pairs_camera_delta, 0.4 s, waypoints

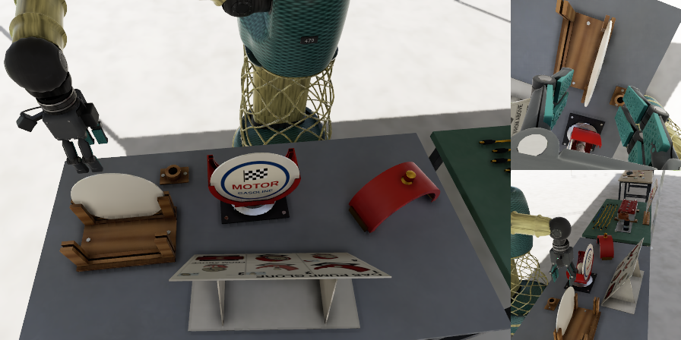R -358 -39 752, 0 58 82, -11 -81 57, 67. Camera 913, 1 -57 -82

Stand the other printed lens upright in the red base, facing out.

position x=-5 y=+46 z=+65 rotation rx=+0.1 ry=-0.1 rz=-0.3 grip=-44
